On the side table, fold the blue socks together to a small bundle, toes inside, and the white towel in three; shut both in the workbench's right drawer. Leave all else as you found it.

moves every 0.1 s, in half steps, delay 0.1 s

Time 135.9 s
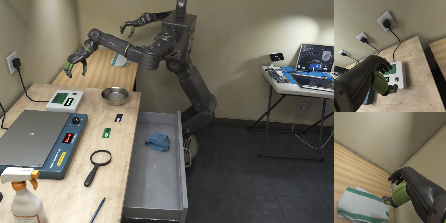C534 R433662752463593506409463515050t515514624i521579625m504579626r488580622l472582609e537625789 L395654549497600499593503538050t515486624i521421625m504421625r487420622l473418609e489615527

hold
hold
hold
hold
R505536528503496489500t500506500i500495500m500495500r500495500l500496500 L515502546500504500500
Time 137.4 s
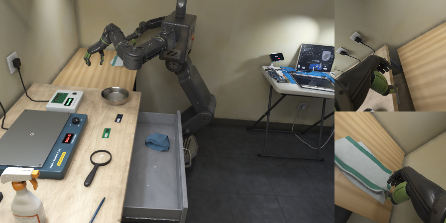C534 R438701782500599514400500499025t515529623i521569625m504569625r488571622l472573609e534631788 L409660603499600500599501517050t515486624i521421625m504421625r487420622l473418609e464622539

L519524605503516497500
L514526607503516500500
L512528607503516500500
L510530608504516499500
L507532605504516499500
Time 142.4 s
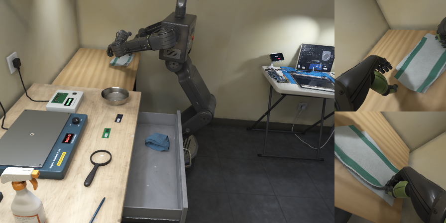C534 R438714782500599514400500500000t514538626i522551626m504553627r488550622l472551610e531636787 L415698724506599511587500451050t515486624i521421625m504421625r487420622l473418609e439646629

Rt501513496i498494498m500496498
Rt504531487i498485494m500492495
Rt507546475i497476488m501488492
Rt508550469i495473485m501485491
Rt508548470i493476487
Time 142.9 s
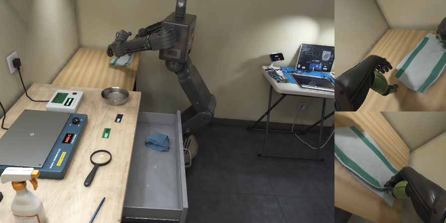C534 R438714782500599514400500500000t513542625i523550626m504553627r488547622l472549610e531636787 L415698724506599511587500451050t515486624i521421625m504421625r487420622l473418609e439646629

Ri495474486
R503496497m499483491
R511488503
R521482511
R528488515
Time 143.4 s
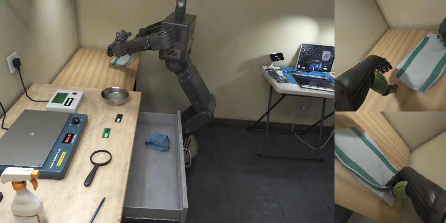C534 R440713783500599514400500500000t512544624i522551626m502554627r488547622l472549610e533634788 L415698724506599511587500451050t515486624i521421625m504421625r487420622l473418609e439646629

R528500515
R519504509
hold
hold
hold
hold
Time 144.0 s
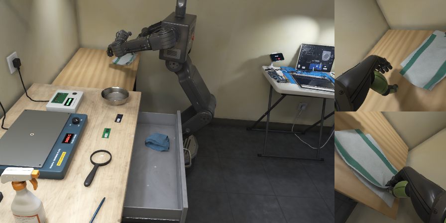C534 R443713786500599514400500499000t512544624i522551626m502554627r488547622l472549610e536633788 L415698724506599511587500452050t515486624i521421625m504421625r487420622l473418609e439646629

hold
R500496497
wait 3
Rt509541475i497476488m503486492r500502500l500502500
Rt506520490i498491495m502496496r499508500l499508501
Rt504494498i500511500m502508498r500516500l499515501
Rt504484500i500514500m503511499r500518501l500515500
Rt505480501i500517500m502511500r500511499
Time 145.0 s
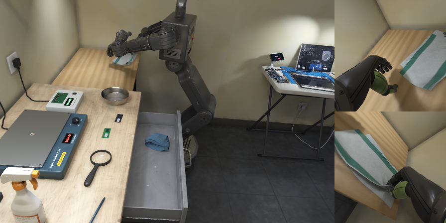C534 R443713786500599514400500499004t514540623i521558625m503560625r487561622l471562610e536633788 L415698724506599511587500451050t515486624i521421625m504421625r487420622l473418609e439646629

Ri500511499r500506499l501506499
Rt500495501i500503500m501502500l501504499
hold
R509498495m500499500
R521498494t500502500i500499500
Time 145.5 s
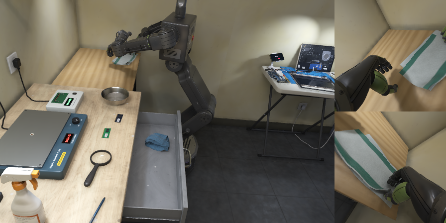C534 R444713785500599514400500500026t515526625i521567626m504567625r487567621l473569609e536632788 L415698724506599511587500451050t515486624i521421625m504421625r487420622l473418609e439646629

R526480495 L501496499
R516452496 L503496500
R486440502500502500500t500489500i500511500m500511500r500511500l500511500 L508500520501502501500
R447452511500504500500t500487500i500513500m500513500r500513500e462502500 L516508553500506500500
R417468519500508500500l500510500e434518496 L522514580500508500500
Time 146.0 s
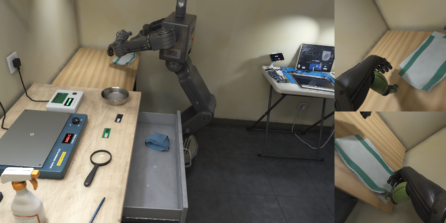C534 R442704786500599514400499501040t515520625i521575626m504575626r487575621l473577609e537629789 L417699729506599511586500450050t515486624i521421625m504421625r487420622l473418609e441646635

R404480523500510500500l500505500e415522491 L523516593500508500500
R426488517e432522489 L520512572501506501500
R464490506e466512493 L513502532
R494494497501502501500e490502498 L504496502501500501500
hold
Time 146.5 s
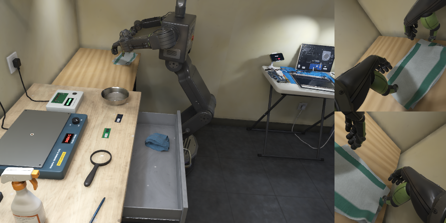C534 R427701790500599514400500506050t515515625i521580626m504579625r487580621l472582609e524633787 L420702744506599510584500446050t515486624i521421625m504421625r487420622l473418609e449645649

hold
hold
hold
hold
hold
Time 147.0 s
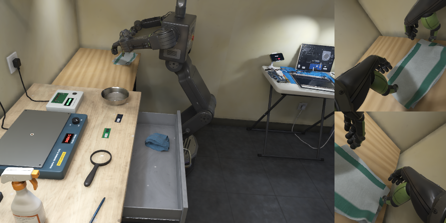C534 R427701790500599514400499506050t515515625i521580626m504579625r487580621l472582609e524633787 L420702744506599510584501446050t515486624i521421625m504421625r487420622l473418609e450645649

R503498497
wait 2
R501496499
R501502499 L503502497
R501530499500502500500 L501532499500502500500
R502560496 L497560500
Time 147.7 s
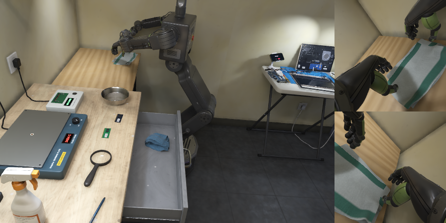C534 R427704790500599514400499507050t515515625i521580626m504579625r487580621l472582609e523634787 L420704744506599510584500446050t515486624i521421625m504421625r487420622l473418609e450646650

R502560496501502499500 L497558500500502500500
R501540499 L500540497
R500528497 L503530497
R503524497 L503526497
R502516496
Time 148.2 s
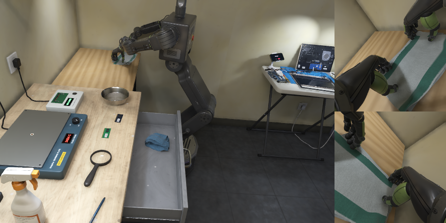C534 R427715790501599514400499508050t515514625i521579625m504579625r487580621l472582609e521639785 L420716744506599510583501445050t515486624i521421625m504421624r487420622l473418609e456651652

R503510497 L502508496
hold
hold
Rt501507500i500495500m500495500r500495500l500495500 Lt500495500i500505500m500504501r500505500l500505500
hold
Rm500495500r500495500l500495500 Lr500505500
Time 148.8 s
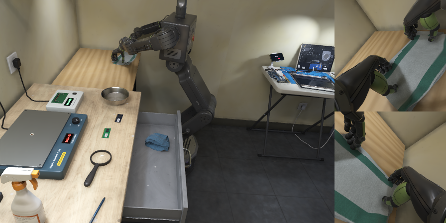C534 R426715790500599514400499508048t514514625i521578625m504577625r487578621l472579609e520639785 L420716744506599510583501445048t515485624i521423625m504422625r487422622l473421609e456651653

Ri500495500m500495500r500495500l500495500 Lt500495500i500504500m500504500r500505500l500505500
Rt501505500i500495500m500495500r500495500l500495500 Li500504500m500504500r500505500l500505500
Rt501501500i500495500m500495500r500496500l500495500 Lt501500500i500504500m500504500r500505500l500505500
Ri501495500m500495500r500496500l500495500 Lt500501500i500504501m500504501r500506500l500505500
Ri501495500m500495500r500496500l500495500 Li500504501m500504501r500506500l500505500
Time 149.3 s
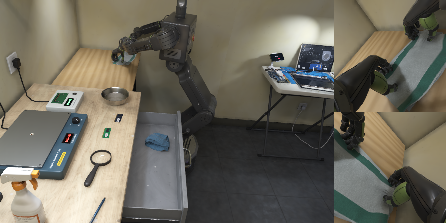C534 R426715790500599514400499508039t513517625i520573625m504569625r487571621l472571609e520639785 L420716744506599510583501445041t515483624i521429625m504426625r487430622l473428609e456651653

Ri500495500m500495500r500496500l500495500 Li500505500m500504500r500506500l500505500
Ri500495500m500495500r500496500l500495500 Li500507499m500505500r500506500l500505500
Ri500494500m500495500r500496500l500495500 Li500507499r500506500l500505500
Ri500494500m500495500r500496500l500495500 Li500505500m500504501r500506500l500505500
Ri500494500m500494500r500496500l500495500 Li500504500m500504500r500506500l500505500
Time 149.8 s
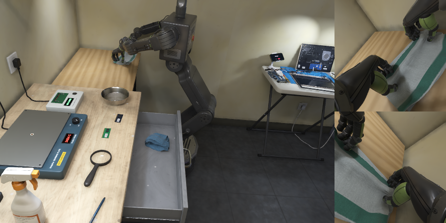C534 R426715790500599514400499508034t513516625i521567626m504562626r487564621l472564609e520639785 L420716744506599510583501445035t515484624i521438625m504431625r487439622l473436609e456651653

Ri500494500m500494500r500496500l500495500 Li500504500m500504500r500506499l500505500
Ri500493500m500494500r500496500l500495500 Li500505500m500504500r500507499l500505500
Ri500493500m500494500r500496500l500495500 Li500505500m500504501r500506499l500505500
Ri500498500m500494500r500496500l501495500 Li500505500r500506500l500505500
Ri500499499m500494499r500495500l501495500 Li500506500m500504501r500505500l500505500
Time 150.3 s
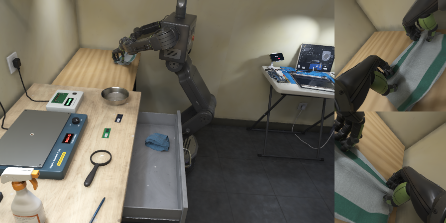C534 R426715790499599514400498508025t514516625i521560626m504553626r487558621l472556609e520639785 L420716745506599510583501444029t514484624i521444626m504437625r487447622l473444609e456651653

Rt501505500i500498499r500494500l500495500 Li500506500m500504500r500505500l500505500
Rt503523496i499487496m500496497r500492500 Li500506499m500504500r500505499l500505500
Rt505540488i499479492m501493495l500498500 Li500506498m500504500
Rt507549478i498473488m501489493r500495500l500498500 Lm500504501
R504508499500500500500m501488494 Lm500503501
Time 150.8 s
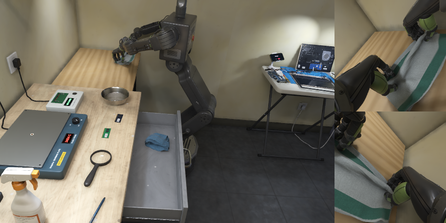C534 R427715790501599514400499508003t515531623i522550623m505548624r487549622l472550609e520639785 L420716745506599510583501445022t514484624i521452625m504443625r487453621l473450609e456651653

Rt506539480i497480490 Lm500504501
Rt506540479i498478490m501486494 Lt501485499i499501500m500501500r500499500
Rt507541478i498477489 Lt503467492i498510495m500505497
Rt507542478i498476488 Lt505452482i497520490m500510495
Rt507544477i498476487 Lt505455478i497523487m500513494
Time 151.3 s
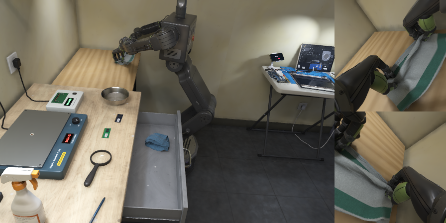C534 R426715790500599514400499508001t514530623i520547624m504547625r487547622l472549609e520639785 L420716745506599511583501445005t515470623i520454624m504447624r487453621l473451609e456651653

R507510502 Lr500501500
Rt507545476i497476486 Lt505458478i497524486m501511496
Rt507546476 Lt505457477m503511496
Lm503512496
R508494500 L502492493t505456476m503512494
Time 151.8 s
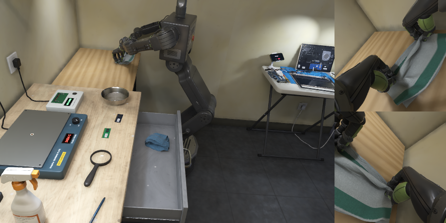C534 R426715790500599514400499508001t514530624i521546624m504547625r487547622l472549609e520639785 L420716745506599511583501445000t516467623i521452625m502453624r487453621l473451609e456651653

R511464500t507546475 L505462493m503512494
R508436500 L506436495500500500500e471474483
R507420496 L509422495e469466485
R510412493 L510414493m502513493e475464491
R512404495 L510404493t505456475e476458492
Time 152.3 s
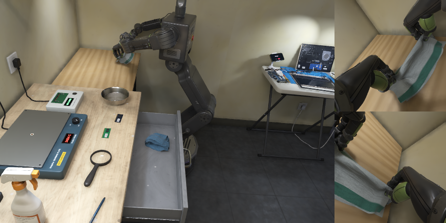C534 R428702790500599514400499508001t514531624i521547624m504547626r487547622l472549609e526633787 L421703744506599511583501445000t517466624i521451625m504453625r487453621l473451609e449645649

R511396498 L513398493e473440495
R513396496 L514398495e477438496
R513396496 L514396495e480426499
R513396496 L513398493e484422501
R513396496 L513398493e490420501
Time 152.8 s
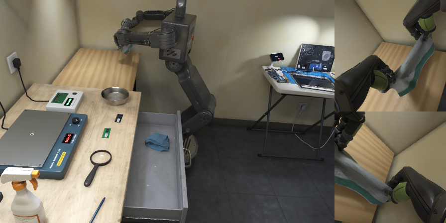C534 R431676789500599514400499508001t514531624i521547624m504547626r487547622l472549609e531624789 L424676744506599511584501445000t516466624i521451625m503453625r487453621l473451609e443627647

R513396496 L513400493e496424504
R510418496 L510420493
R504458499 L504460496
hold
L501500499
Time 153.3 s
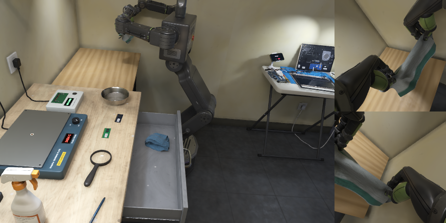C534 R433657788500599514400499508001t514531624i521547624m504547626r487547622l472549609e531621789 L426658743506599511584501445000t517466624i521451625m503453625r487453621l473451609e442615647

R501498499
hold
hold
hold
hold
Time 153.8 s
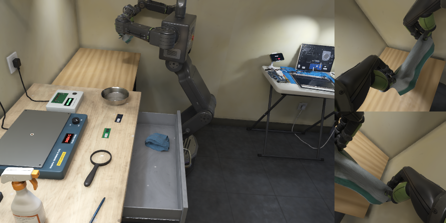C534 R433657789500599514400499508001t514531624i521547624m504547626r487547622l472549609e531621789 L426658743506599511583501445000t517466624i521451625m503453625r487453621l473451609e442616647

hold
hold
hold
hold
hold
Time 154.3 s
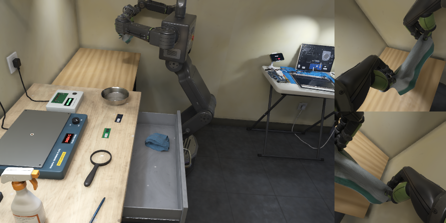C534 R433657789501599514400499508001t514531624i521547624m504547626r487547622l472549609e531621789 L426658743507599511583501445000t517466624i521451625m503453625r487453621l473451609e442616647

hold
hold
hold
B496504500
B489511501
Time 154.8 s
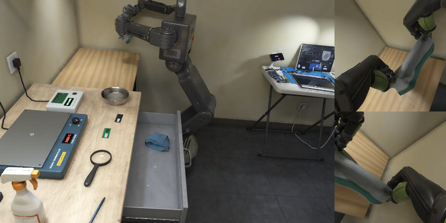C534 R433657789501599514400499508001t514531624i521547624m504547626r487547622l472549609e532621789 L426658743507599511583501445000t517466624i521451625m503453625r487453621l473451609e442616646

B481519502
B473527503
B466534504
B460539504
B456543504
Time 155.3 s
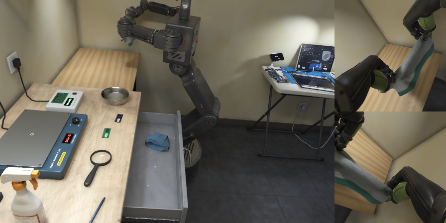C534 R441657771500599514400499507001t514531624i521547624m504547626r487547622l472549609e541621770 L435658726506599511584501446000t517466624i521451625m503453625r487453621l473451609e453615626

B454545505
B453546505
B453546505
B456543504
B460540504
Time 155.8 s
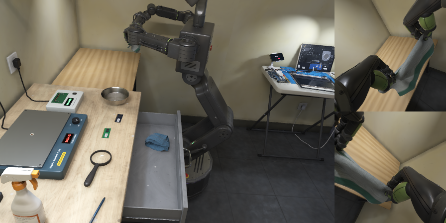C534 R458657739500599514400499505001t514531624i521547624m504547626r487547622l472549609e557621740 L452658694506599511585501447000t517466624i521451625m503453625r487453621l473451609e472616595

B465535504
B472528503
B479520502
L499500501 B487512501
B495505501
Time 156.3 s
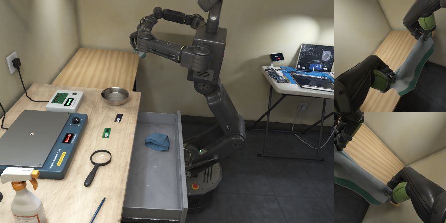C534 R468657719500599514400499504001t514531624i521547624m504547626r487547622l472549609e566621724 L463658674506599511586501448000t516466624i521451625m503453625r487453621l473451609e483616579

B497504501
B494509501
B488516501
B482523502
B478529504
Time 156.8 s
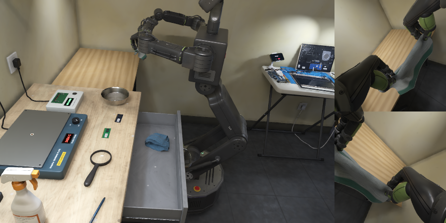C534 R469658714500599513400500504001t514531624i521547624m504547626r487547622l472549609e569621717 L464659669506599511586500449000t516466624i521451625m503453625r487453621l473451609e485615570

B474535504
B470540505
B467543505
B464547506
B462550506
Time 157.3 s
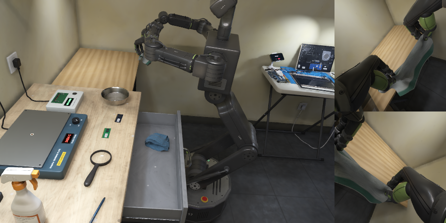C534 R479657688500599514400499502001t514531624i521547624m504547626r487547622l472549609e578621691 L474658642506599511587500450000t516466624i521451625m503453625r487453621l473451609e498615543

B459553506
B458555506
B456557507
B456557507
B456557507
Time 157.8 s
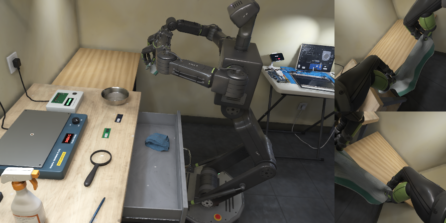C534 R492657652499599514400499500001t515531624i521547624m504547626r487547622l472549609e592621658 L489658606506599511588501452000t516466624i521451625m503453625r487453621l473451609e515616508

B457556506
B459555506
B461552506
B463548506
B466544505
